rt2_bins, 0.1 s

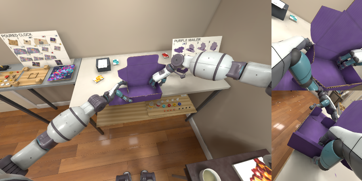R 648 -208 880, 6 0 -100, -6 100 0, 7, tips 21 45 151, 30 72 152, 6 73 152. L 598 7 897, 7 -91 -40, -99 -11 6, 119, tips 19 29 143, 29 -145 143, 5 -146 144. Base. Head -4 53. Camera 137 -5 1511, 60 -4 -80, -7 -100 0

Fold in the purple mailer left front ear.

0 128 128 128 128 128 128 255 128 128 128 128 128 128 128 128 128 127 127 128 128 128 128 0 128 128 128 128 128 128 128 127 128 128 128 128 128 128
